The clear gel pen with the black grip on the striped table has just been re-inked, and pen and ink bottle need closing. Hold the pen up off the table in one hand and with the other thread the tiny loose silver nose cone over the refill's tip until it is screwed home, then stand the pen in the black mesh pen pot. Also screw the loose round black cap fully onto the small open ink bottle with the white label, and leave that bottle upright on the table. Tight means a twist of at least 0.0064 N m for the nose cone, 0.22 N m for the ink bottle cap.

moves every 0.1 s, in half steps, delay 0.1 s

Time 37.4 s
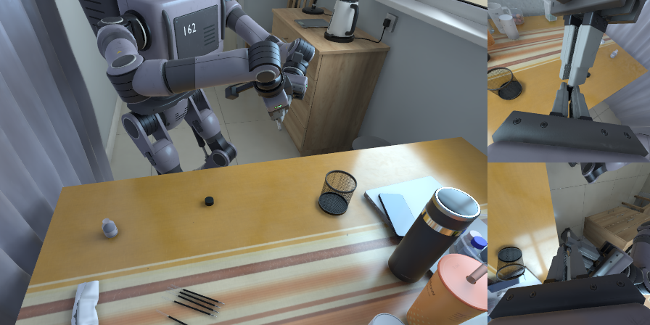C542 R521601412522582552466456583013e439571393 L520607413467557425409500541010e525600521

R500500500494478486500
R500500500484442464500
R500500500478420449500
R500500500477412445500
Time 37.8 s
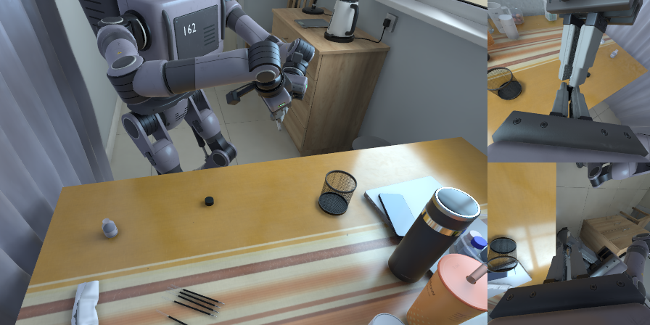C542 R521601412522582552437471572013e439573393 L520607413467557425409500540010e525600521

R500500500475410444500
R500500500475412444500
R500500500475412444500
R500500500475412444500
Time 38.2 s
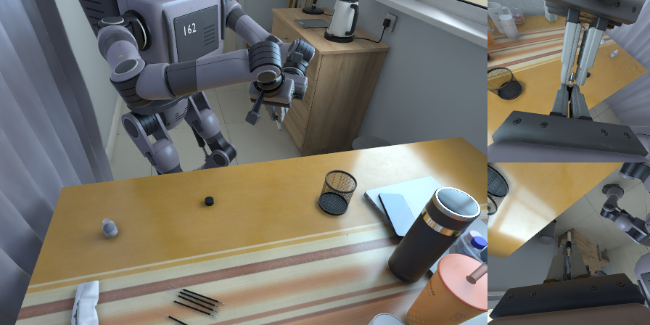C542 R521601412522582553403516515013e440575393 L520607413467557425409500540010e525600521

R500500500475412444500
R500500500475412444500
R500500500475412444500
R500500500475412444500
